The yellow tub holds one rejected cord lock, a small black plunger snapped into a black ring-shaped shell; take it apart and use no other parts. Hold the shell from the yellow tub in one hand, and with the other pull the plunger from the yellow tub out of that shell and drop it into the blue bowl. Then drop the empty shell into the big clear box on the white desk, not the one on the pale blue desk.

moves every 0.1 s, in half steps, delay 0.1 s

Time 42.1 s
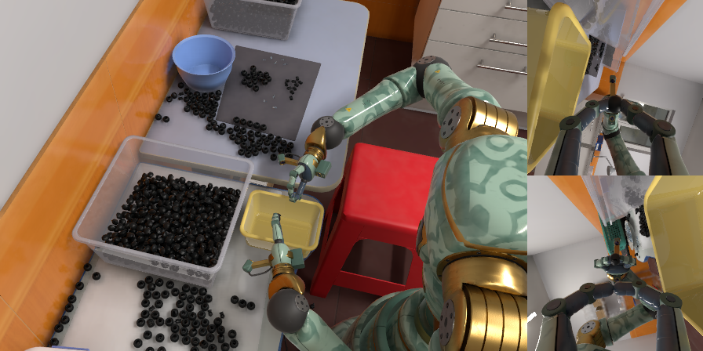C552 R515692387456507411520598498001t500493584i500505584e588677456 L510693376489504599479402501004t500508596i500493597e563717301

R498500490 L511496519
R498500490t500498500 L511496519
R498500490 L509498516
R498500490t500501500i500499500 L511498515
R497498493502502499500i500499500 L508498509
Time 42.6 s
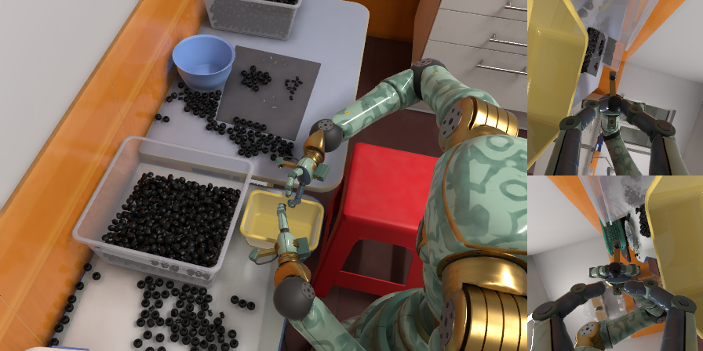C552 R514693385456507411520598498015t500487585i500512585e587678455 L512693381489504599479402501004t500508596i500493597e563718304

R497498493 L503498503
R499500492
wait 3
R502498499
R502496499t500505500i500495500
hold
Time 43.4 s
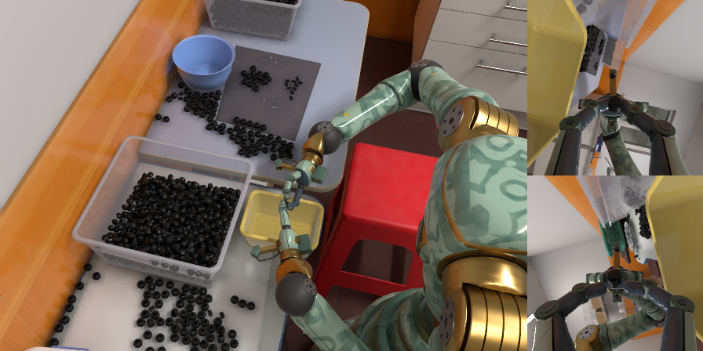C552 R514693384455508411520598499013t500488585i500511585e586679455 L513693382489504599479402501004t500508596i500493597e564718305

Ri500495500
Rt500503500i500495500
Rt500503500i500495500
Rt500504500i500500499
Rt500503497i500493495
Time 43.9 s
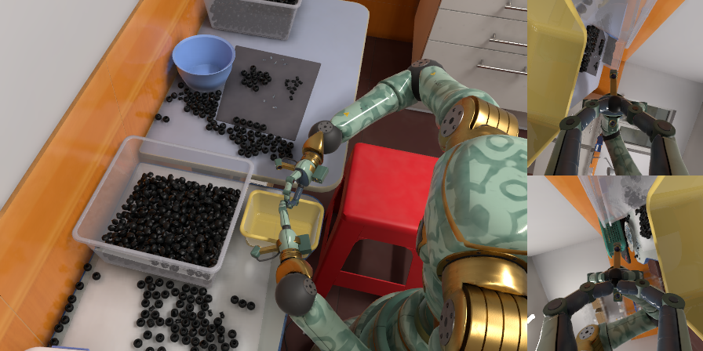C552 R514693384455508411520598499002t500494585i500506586e586678455 L513693382488504599479402501004t500508596i500493597e564718305

Ri500492494
Rt500504496i500489494
Rt500505496
Rt500506495i500489493
Rt500507494i500488492
